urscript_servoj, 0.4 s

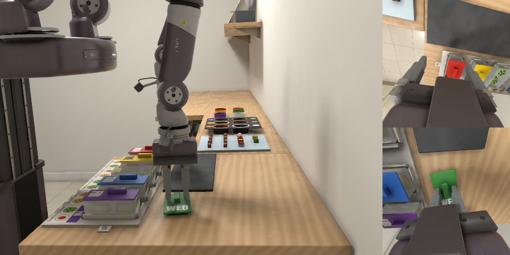R joints -12 59 33 99 0 -11 -85, 330 -130 29, 0 0 -100, 99 13 0, 28. L joints 12 45 32 125 -1 -22 -11, 267 232 111, 1 0 -100, 0 -100 0, 94. Torso joints 922. Base. Camera 448 -948 330, -9 98 -18, 100 9 -4
servoj([-0.2123, 1.0360, 0.5780, 1.7219, 0.0007, -0.1922, -1.4878]) # right
rq_move(179) # right
servoj([0.2071, 0.7892, 0.5531, 2.1796, -0.0099, -0.3911, -0.1976]) # left
rq_move(0) # left
set_torso([0.922])
set_base([0.000, 0.000, 0.0000])

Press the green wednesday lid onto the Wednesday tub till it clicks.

servoj([-0.2149, 1.0511, 0.5803, 1.7090, 0.0013, -0.1986, -1.4857]) # right
rq_move(178) # right
servoj([0.2077, 0.7895, 0.5536, 2.1796, -0.0103, -0.3920, -0.1977]) # left
